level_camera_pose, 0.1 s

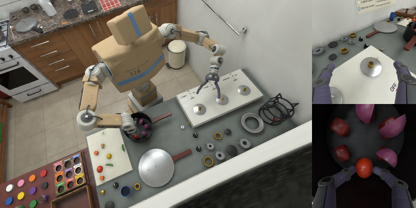R -240 1120 335, 0 100 0, 96 0 -28, 35, tips 0 -25 146, 0 27 146. L 285 986 578, -25 53 -81, -96 0 30, 126, tips 0 75 146, 0 -74 147. Base. Camera 1970, -7 88 46, 100 8 0
R440780334500600500596500472035t500500500i500500500 L571746395475553419404500530126t500500500i500500500 B500500500

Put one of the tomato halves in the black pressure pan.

R440780334500600500596500472043t500495500i500503500
